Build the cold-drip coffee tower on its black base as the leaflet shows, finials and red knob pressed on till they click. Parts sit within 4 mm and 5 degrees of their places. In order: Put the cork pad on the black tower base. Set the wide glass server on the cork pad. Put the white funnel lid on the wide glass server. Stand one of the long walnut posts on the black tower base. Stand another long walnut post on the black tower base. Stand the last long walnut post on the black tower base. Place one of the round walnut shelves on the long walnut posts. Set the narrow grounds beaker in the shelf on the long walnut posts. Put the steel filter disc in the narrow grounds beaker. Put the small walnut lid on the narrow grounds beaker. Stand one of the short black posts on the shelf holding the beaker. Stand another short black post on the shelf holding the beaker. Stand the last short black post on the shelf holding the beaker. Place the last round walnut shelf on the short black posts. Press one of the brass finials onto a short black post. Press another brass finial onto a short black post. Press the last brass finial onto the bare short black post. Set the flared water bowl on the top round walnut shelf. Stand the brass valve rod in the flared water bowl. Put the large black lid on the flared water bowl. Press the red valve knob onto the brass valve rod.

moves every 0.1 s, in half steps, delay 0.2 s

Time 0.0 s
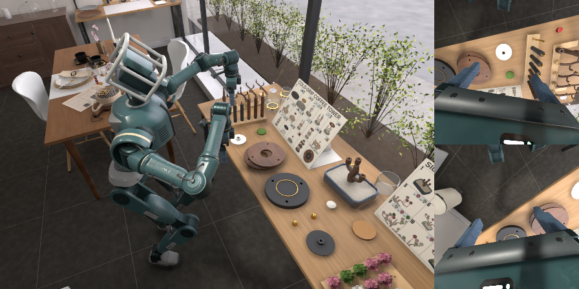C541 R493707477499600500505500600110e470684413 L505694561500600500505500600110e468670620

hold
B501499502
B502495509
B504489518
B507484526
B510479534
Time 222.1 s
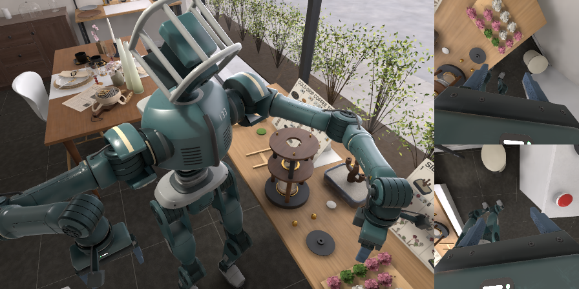C541 R432657326500600500414500449097e364628346 L581677346500600500449500414076e584635423

hold
hold
hold
hold
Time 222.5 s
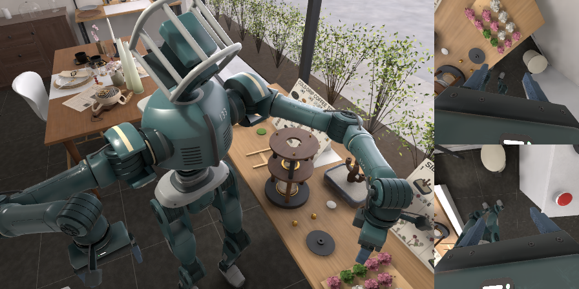C541 R431657326500600500414500450097e363628346 L581677347500600500448500414076e585635421

hold
L506498515500496500460
L515498531499490498500
L529498555498482497500
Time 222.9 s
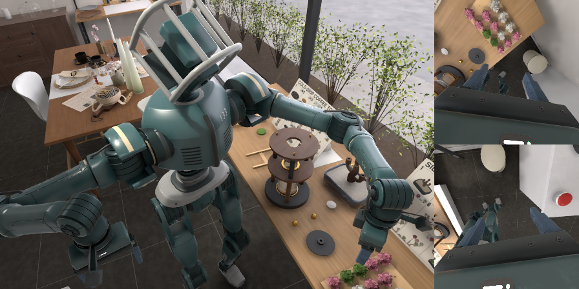C541 R431657326500600500414500450097e364628346 L581677347500600500449500414075e585635421

L539496577498474497500
L544494590498470497500
L546494596498470497500
L547494598500468496500
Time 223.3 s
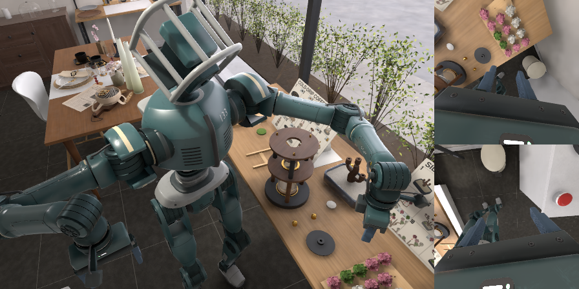C541 R431657326500600500414500450097e364628346 L588676360503600499463500407039e591636433

L547494598501468497500
L547496598501468497500
L546496596500468496500
L548494597501468495500
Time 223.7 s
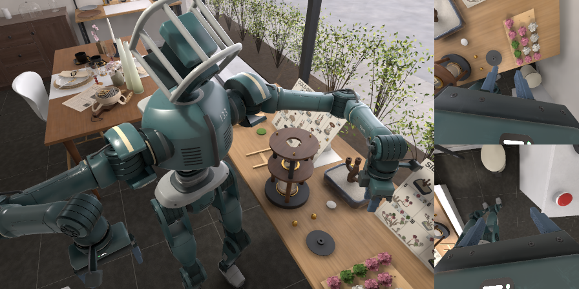C541 R431657326500600500414500450097e364628346 L598675381506600499486499401036e595636454

L548494597502470496500
L547496598502470496500
L546500596501468495500
L545510594501468495500
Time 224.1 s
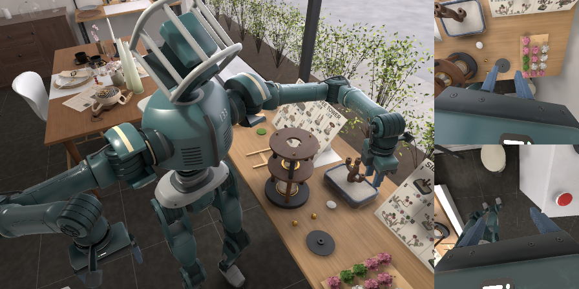C541 R431657326500600500414500450097e364628346 L609674403509600501510500400036e595635474

L545522592501468495500
L544534590502468496500
L542542589502468496500
L542546589502470496500
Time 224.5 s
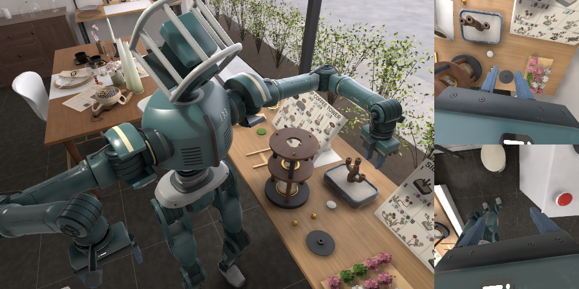C541 R431657326500600500414500450097e364628346 L619677423513599504534500406036e589632491

L542546589502470496500
L542546589502468496500
L543544588501468495500
L542544589504468495500
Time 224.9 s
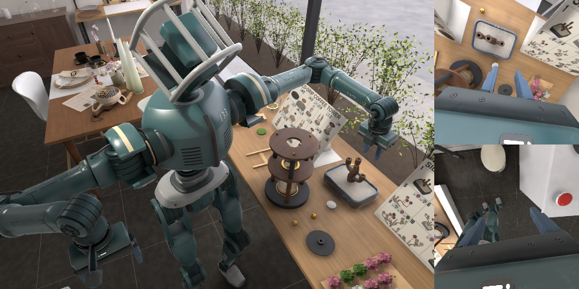C541 R431657326500600500414500450097e364628346 L628687443513599509555500416036e583629503

L542546589504468495500
L542546589502468496500
L541544587502470496500
L541546587505470497500
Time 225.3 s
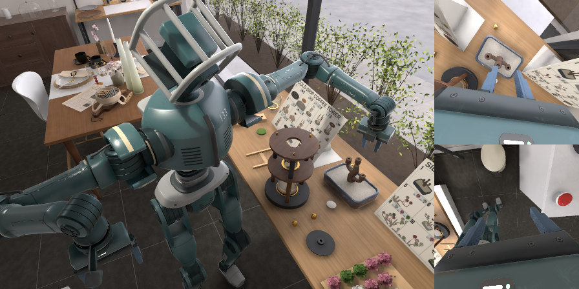C541 R431657326500600500414500450097e364628346 L637698462513598515574500432036e579627508

L540548586505470497500
L534556572502476496500
L529564559501482497500
L522574543502490499500
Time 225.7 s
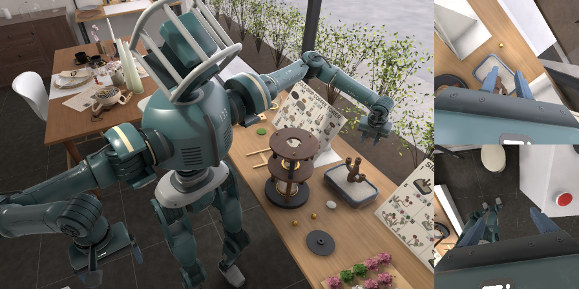C541 R431657326500600500414500450097e364628346 L645708482511597520587500451036e579627508

L517580530
L508578523500500500500
L503568521
L499560522
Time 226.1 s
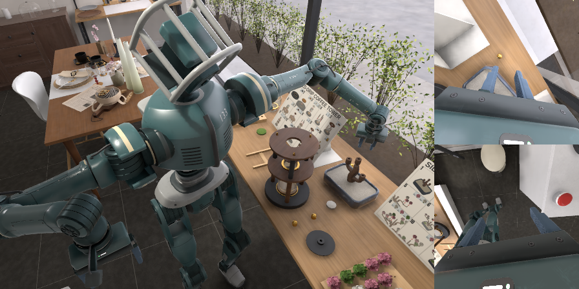C541 R431657326500600500414500450097e364628346 L650725490510597522590500457036e583632503

L499554522
L499540514
L500526509
hold
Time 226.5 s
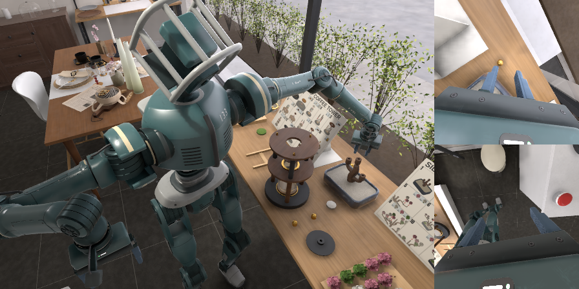C541 R431657326500600500414500450097e364628346 L650738495510597522590500457036e585638499

hold
L500500500
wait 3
L497508502
L493518504
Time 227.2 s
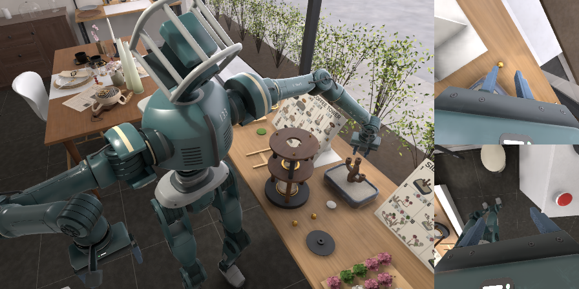C541 R431657326500600500414500450097e364628346 L650740496511597522590500457036e585640498

L490532506
L488544507e506516483
L488554507
L493556504
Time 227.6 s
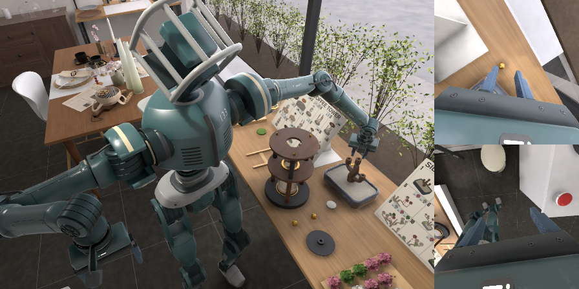C541 R431657326500600500414500450097e364628346 L648744497510597522590500457036e586642497

L493552504
L498544501
L500528500
L500516500
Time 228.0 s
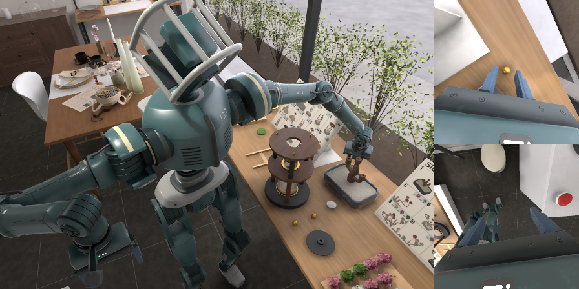C541 R431657326500600500414500450097e364628346 L646755498511597522590500457036e587649491

hold
L500502500
hold
hold
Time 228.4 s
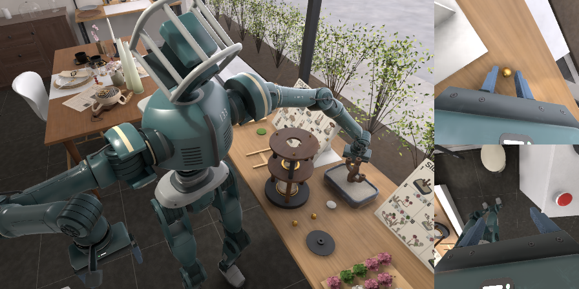C541 R431657326500600500414500450097e364628346 L646760498511597522590500457036e586653489

L500500500500500500476
hold
hold
hold
hold
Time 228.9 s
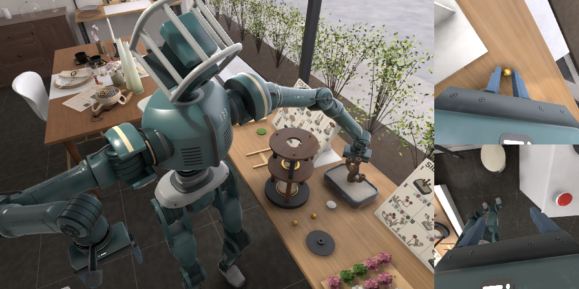C541 R431657326500600500414500450097e364628346 L646760498511597522590500457021e586653489

hold
hold
L500500500500500500490
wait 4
L500492500
L500482500
L504460500
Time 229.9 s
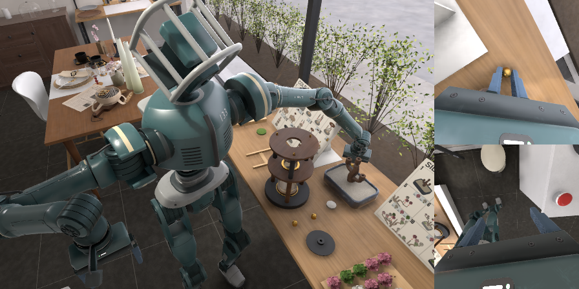C541 R431657326500600500414500450097e364628346 L646760498511597522590500457020e586653489

L510440494
L517422490
L519414485
L513408479
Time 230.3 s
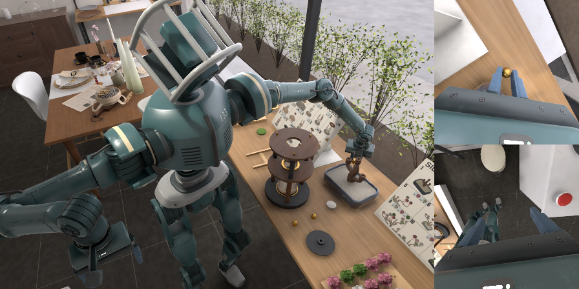C541 R431657326500600500414500450097e364628346 L648749497511597522590500457020e587646493

L506406471
L499406470
L492408470
L484412468500502500500
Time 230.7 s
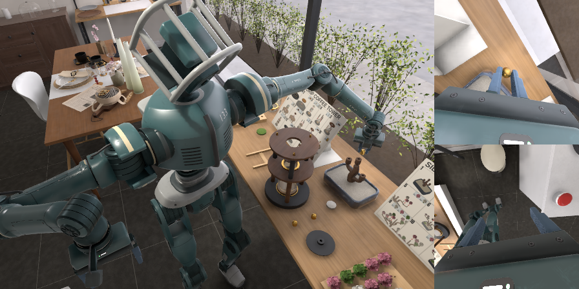C541 R431657326500600500414500450097e364628346 L651729492511597522590500457020e585636500

L475420461501506502500
L460436447501512502500
L449452430500520500500
L441460421500524500500
